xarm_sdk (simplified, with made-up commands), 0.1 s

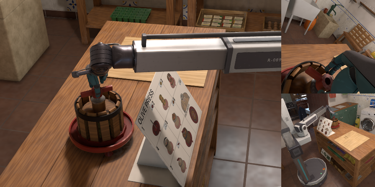R 810 184 227, 1 -5 -100, 53 -85 5, 46, tips 15 17 122, 23 78 123, 6 78 123, -9 32 78, -18 32 70. Base. Camera 286 1400 1137, 23 -78 -58, -97 -25 -5
arm.set_servo_cartesian([809.5, 184.4, 227.1, 177.1, 0.9, 31.9])
arm.set_gripper_position(420)
arm.move_thumb(14.9, 17.2, 121.6)
arm.move_index(23.4, 78.4, 123.0)
arm.move_middle(6.3, 77.9, 122.9)
arm.move_ring(-8.6, 31.7, 78.2)
arm.move_little(-17.8, 32.0, 69.6)
base.move(0.0, 0.0, 0.0)

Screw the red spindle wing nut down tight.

arm.set_servo_cartesian([809.9, 184.3, 243.9, 177.2, 1.0, 31.9])
arm.set_gripper_position(424)
arm.move_thumb(14.7, 17.3, 121.6)
arm.move_index(23.3, 78.4, 123.0)
arm.move_middle(6.2, 78.6, 122.9)
arm.move_ring(-8.5, 31.1, 76.8)
arm.move_little(-17.6, 32.2, 70.4)
base.move(0.0, -0.1, 0.0)
